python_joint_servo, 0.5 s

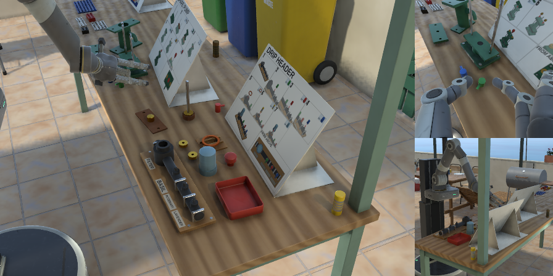R joints 1 28 19 132 109 38 -85, 534 304 74, 37 70 -61, 90 -43 5, 42, tips 0 -36 175, 30 122 159, 0 29 178, -30 122 159. Torso joints 780. Base. Camera 584 -1291 942, 14 78 -60, 98 -19 -1
arm.servo_j([0.010, 0.483, 0.324, 2.305, 1.894, 0.659, -1.482])
arm.gripper.move(0.042)
arm.move_thumb(0.000, -0.036, 0.175)
arm.move_index(0.030, 0.122, 0.159)
arm.move_middle(0.000, 0.029, 0.178)
arm.move_ring(-0.030, 0.122, 0.159)
torso.move(0.780)
base.move(0.000, 0.000, 0.000)

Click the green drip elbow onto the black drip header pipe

arm.servo_j([-0.028, 0.571, 0.318, 2.271, 1.997, 0.667, -1.596])
arm.gripper.move(0.045)
arm.move_thumb(0.000, -0.035, 0.175)
arm.move_index(0.030, 0.125, 0.157)
arm.move_middle(0.000, 0.033, 0.178)
arm.move_ring(-0.030, 0.124, 0.157)
